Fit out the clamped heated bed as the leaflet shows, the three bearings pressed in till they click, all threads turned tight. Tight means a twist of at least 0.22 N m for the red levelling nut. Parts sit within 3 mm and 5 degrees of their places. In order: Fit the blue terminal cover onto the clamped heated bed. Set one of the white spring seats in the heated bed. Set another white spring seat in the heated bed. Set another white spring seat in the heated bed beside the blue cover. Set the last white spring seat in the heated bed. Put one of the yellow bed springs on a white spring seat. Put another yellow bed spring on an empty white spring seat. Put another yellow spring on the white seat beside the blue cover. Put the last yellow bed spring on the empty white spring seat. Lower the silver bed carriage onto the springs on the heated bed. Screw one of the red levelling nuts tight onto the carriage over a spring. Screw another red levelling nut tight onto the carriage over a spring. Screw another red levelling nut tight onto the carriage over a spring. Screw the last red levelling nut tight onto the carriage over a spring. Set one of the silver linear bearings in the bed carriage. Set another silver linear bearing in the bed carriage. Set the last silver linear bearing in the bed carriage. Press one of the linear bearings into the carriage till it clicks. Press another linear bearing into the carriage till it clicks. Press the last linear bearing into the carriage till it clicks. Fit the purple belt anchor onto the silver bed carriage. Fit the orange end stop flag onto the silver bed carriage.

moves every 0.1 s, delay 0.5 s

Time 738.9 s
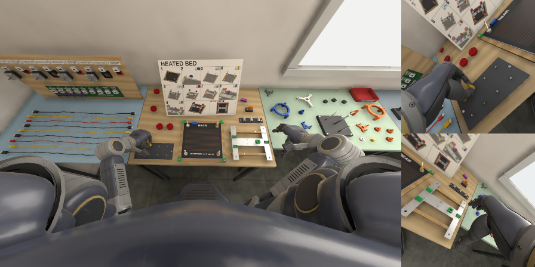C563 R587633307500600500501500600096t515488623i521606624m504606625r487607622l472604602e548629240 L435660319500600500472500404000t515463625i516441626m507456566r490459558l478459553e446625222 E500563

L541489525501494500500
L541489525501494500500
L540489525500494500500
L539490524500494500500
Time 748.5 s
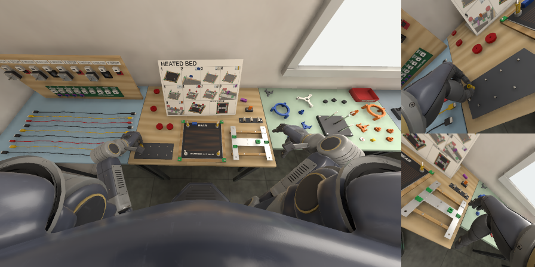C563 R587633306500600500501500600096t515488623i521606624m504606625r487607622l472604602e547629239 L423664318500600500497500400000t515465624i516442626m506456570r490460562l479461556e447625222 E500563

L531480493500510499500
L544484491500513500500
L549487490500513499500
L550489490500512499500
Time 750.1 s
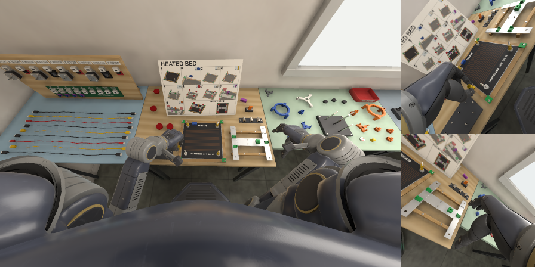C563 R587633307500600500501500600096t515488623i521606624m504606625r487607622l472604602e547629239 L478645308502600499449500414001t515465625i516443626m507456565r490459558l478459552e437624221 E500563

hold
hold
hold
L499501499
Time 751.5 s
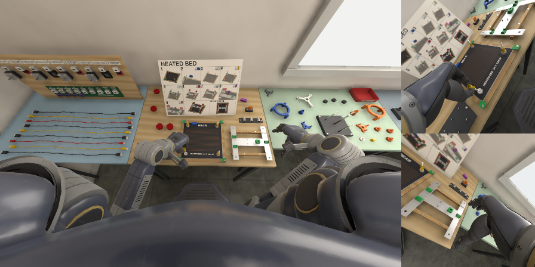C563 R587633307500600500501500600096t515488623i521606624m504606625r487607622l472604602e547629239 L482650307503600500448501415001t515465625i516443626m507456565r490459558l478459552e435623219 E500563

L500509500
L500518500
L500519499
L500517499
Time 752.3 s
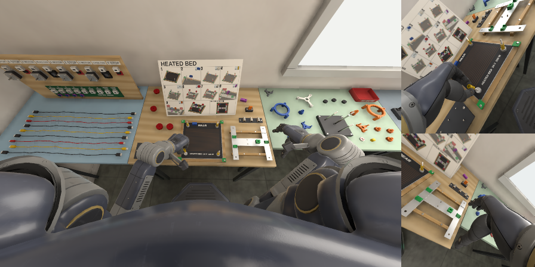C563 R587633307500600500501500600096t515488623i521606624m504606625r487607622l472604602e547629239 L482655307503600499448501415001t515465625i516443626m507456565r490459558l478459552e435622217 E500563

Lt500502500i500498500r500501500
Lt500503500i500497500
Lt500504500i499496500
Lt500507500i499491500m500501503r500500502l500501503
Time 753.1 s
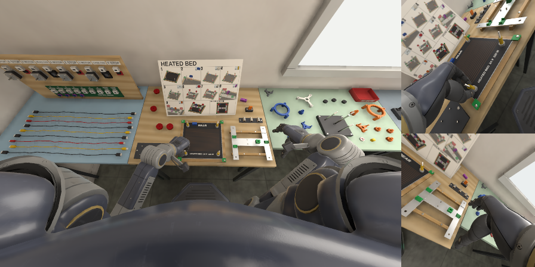C563 R587633307500600500501500600096t515488623i521606624m504606625r487607622l472604602e547629239 L482661307503600500448501415004t515468625i516441626m507456565r490459558l478459552e434622216 E500563

Lm500500502r500500502
Lr500500502
Lm500500502l500500502
hold
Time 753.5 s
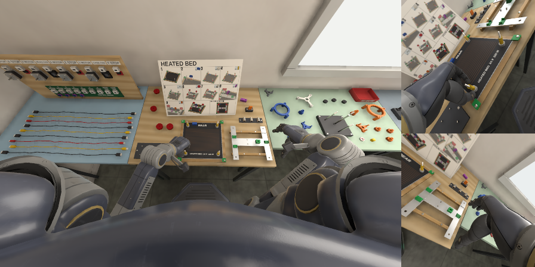C563 R587633307500600500501500600096t515488623i521606624m504606625r487607622l472604602e547629239 L482661307503600500448501415013t515473625i515433626m507457569r490459562l478460556e434622216 E500563

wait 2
Ri501500500r500492501l500499501
Ri502500500m501500500r500462496l502480507
Rm502500500r502437471l505448498
Ri502500500m502500500r502448450l507438471
Rr502475452l505460452
Rr501496474l502487464
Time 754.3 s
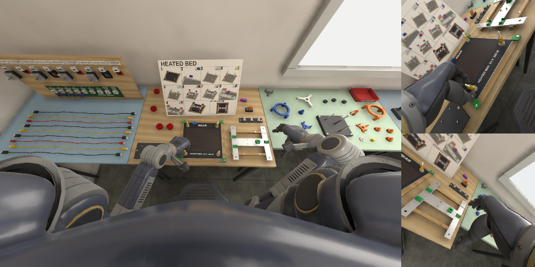C563 R587633307500600500501500600096t515488623i521606624m504606625r487607622l472604602e547629239 L482661307503600500448501415014t515474624i515432626m507456574r490460566l478460559e434622216 E500563

Rl500500483
hold
R497503501t500508501i500489501m500492500r500500498l500501497 L500495499
R491509505t500512501i500485501m500488500 L500487499
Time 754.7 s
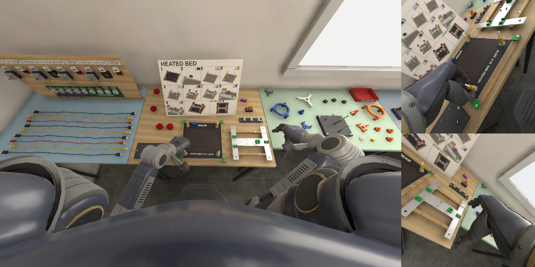C563 R587633307500600500501500600096t515488623i523605624m506606625r489544593l477551599e547629239 L482661307503600500448501415014t515474624i515432626m507456574r490460566l478460559e434622216 E500563

R487514509t500512501i500487500m500488500 L495479499500499500500
R486515510t500511500i500496500m500489500 L486475499500495500500e499500500
R486515510500501500500t500506500i500497500m500495500 L474476499500492500500
R485515510t500501500i500499500m501500500 L461480499500489501500
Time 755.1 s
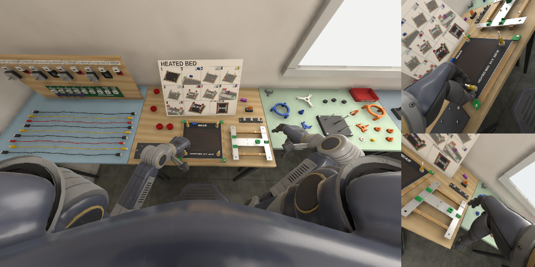C563 R587633307500600500501500600096t515488623i524605624m506606625r490540567l478538561e547629239 L482661307503600500448501415014t515474624i515432626m507456574r490460566l478460559e434622216 E500563

R486515510t500507500i500494500m500497500l501500499 L453483500500488501500
R486515509t500501500i500499500m500498500l501500500 L451485500500489501500
R486516510t500507500i500497500m500496500l501500499 L451486500500489501500
R486516510501501500500t500498500i500502500m500499500l500500501 L451486500500489501500
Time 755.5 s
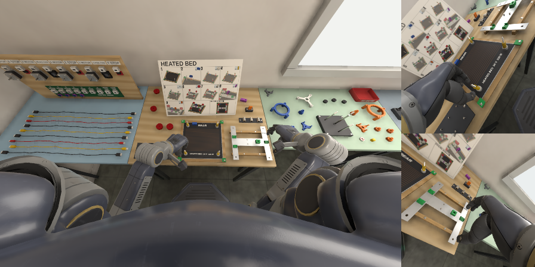C563 R582638310500600499501501600074t515502624i524590625m506592625r490540566l478539560e546629234 L479653307503600500451502413014t515474624i515432626m507456574r490460566l478460559e434622216 E500563

R487516510 L451486500499490501500
R488517509m500501500 L451486500499490501500
R490516507 L451487500500489501500
R494513503 L451487500500489501500
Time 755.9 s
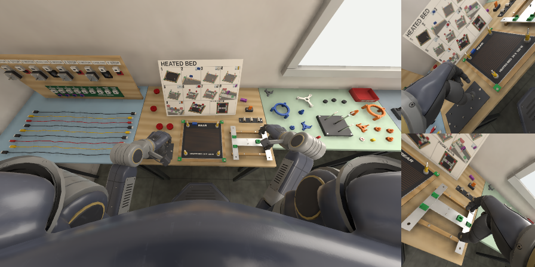C563 R576645315500600499502501600065t515508624i524586625m506588625r490540566l479539559e545628229 L460645308502600500466501406014t515474624i515432626m507456574r490460566l478460559e437620212 E500563

R498511500 L456488500499490501500
R500509500 L465490500499492501500
R500506500 L478494500500495501500
L491497499
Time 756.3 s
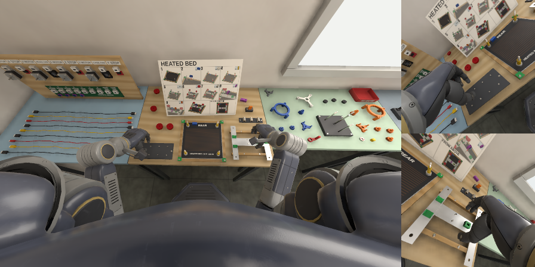C563 R570653320500600500503500600066t515506624i524588625m506587625r490540566l479539560e546627226 L438639308502600500482500402014t515474624i515432626m507456574r490460566l478460559e444623217 E500563

hold
hold
hold
hold
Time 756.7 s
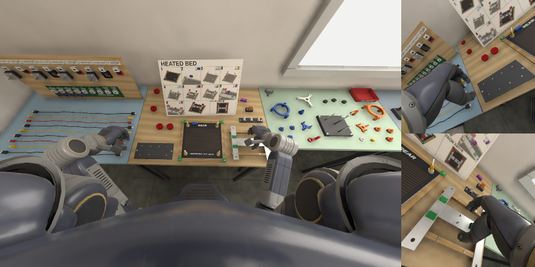C563 R569658321500600500503500600067t515506624i524588625m506588625r490540566l479539560e546626225 L419634309501600500497500400014t515474625i515432626m507456574r490460566l478460559e451629234 E500563

hold
hold
R501506499
R502513500
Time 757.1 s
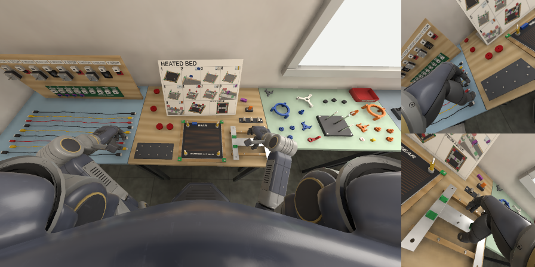C563 R569659321500600500503500600067t515506624i524588625m506588625r490540566l479539560e546626225 L416633309500600500498500400014t515474624i515432626m507456574r490460566l478460559e451629237 E500563

R501514500
R500511499
R500506499
R500502499
hold
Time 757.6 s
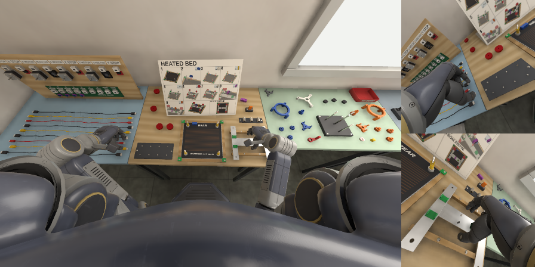C563 R569661321500600500503500600067t515506624i524588625m506588625r490540566l479539560e546626224 L417633309500600500498500400014t515474624i515432626m507456574r490460566l478460559e451629237 E500563

Rt500504500i500496500m500496500
Rt500505500i500495500m500495500
Rt500505500i500495500m500495500
Rt500504500i500495500m500495500
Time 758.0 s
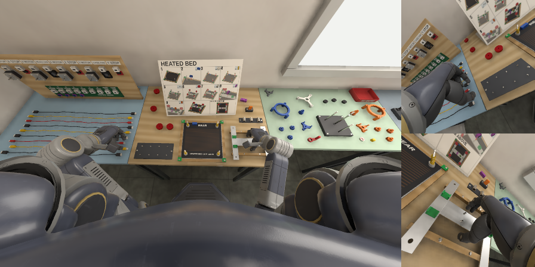C563 R569665321500600500503500600067t515506624i524588625m506588625r490540566l479539560e545626224 L417633309500600500498500400014t515474624i515432626m507456574r490460566l478460559e451629237 E500563

Rt500504500i500495500m500495500
Rt500504500i500495500m500495500
Rt500504500i500495500m500495500
Rt500504500i500495500m500495500
Rt500504500i500495500m500495500
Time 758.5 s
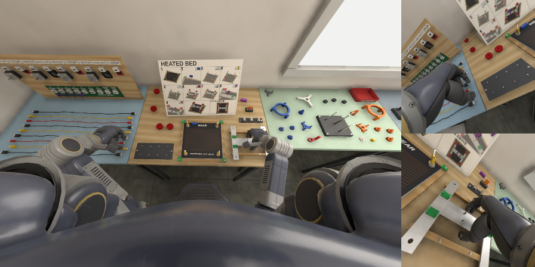C563 R569665321500600500503500600058t515510624i524583625m506584625r490540566l479539560e545626223 L417633309500600500498500400014t515474624i515432626m507456574r490460566l478460559e451629237 E500563

Rt500504500i500501500m500495500
Rt499500500i500502500m500499500
Rt500509498i499495499m500496498r500500499l500500499
Rt501519496i499489498m500491497r500500497l501500497
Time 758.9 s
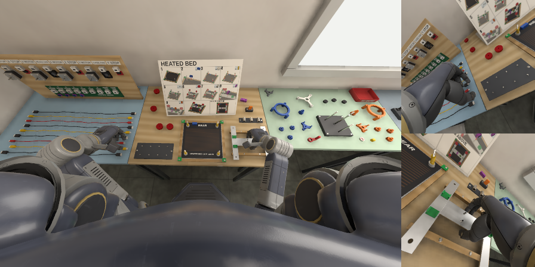C563 R569665321500600500503500600048t515515624i524577625m506577625r490540566l479539560e545626223 L417633309500600500498500400014t515474624i515432626m507456574r490460566l478460559e451629237 E500563

Rt502526494i499486497m500487496
Rr500500497l501501497
Rt502525494i499487498m499487496r500500497l501500497
Rl501500498
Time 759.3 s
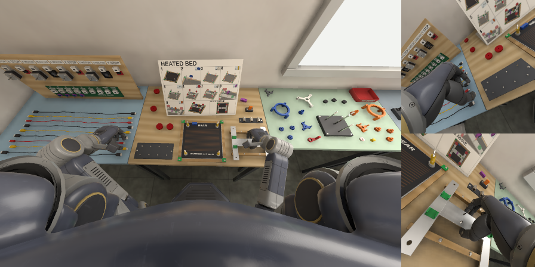C563 R569665321500600500503500600043t515517625i524576626m506574626r490540566l479539560e545626223 L417633309500600500498500400014t515474624i515432626m507456574r490460566l478460559e451629237 E500563

Ri498487497r500500497l500500498
hold
R500498499t502526493r500501497l500500498
R500494499
R499487499l500501498
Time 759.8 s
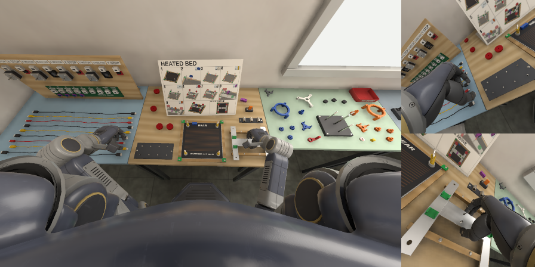C563 R569665321500600500503500600039t515519624i524573625m507573625r490540562l479540556e545626223 L417633309500600500498500400014t515474624i515432626m507456574r490460566l478460559e451629237 E500563

R494476500
R485467501r500501499
R468471502
R455481502r499501499l500501499
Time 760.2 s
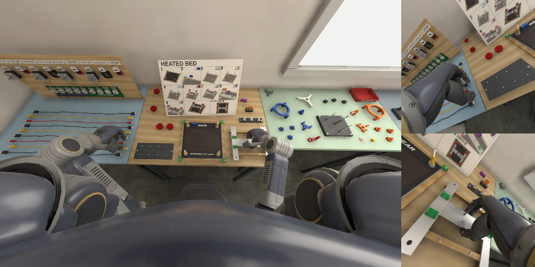C563 R569665321500600500503500600038t515519624i523572625m506572625r490540558l479540553e545626223 L417633309500600500498500400014t515474624i515432626m507456574r490460566l478460559e451629237 E500563

R448489503
R446493504
R446495504r500502499
R446496503
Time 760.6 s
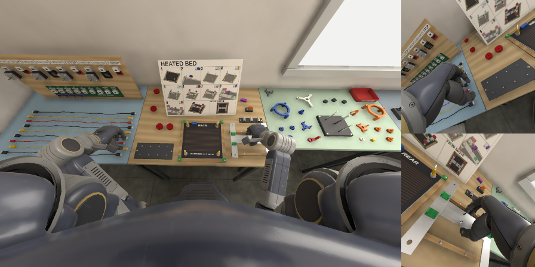C563 R564654322500600500503500600038t515519624i523573625m506573625r490541557l478540552e546626225 L416633309500600500498500400014t515474624i515432626m507456574r490460566l478460559e451629237 E500563

R446496503
R446496503
R448497503
R452499503
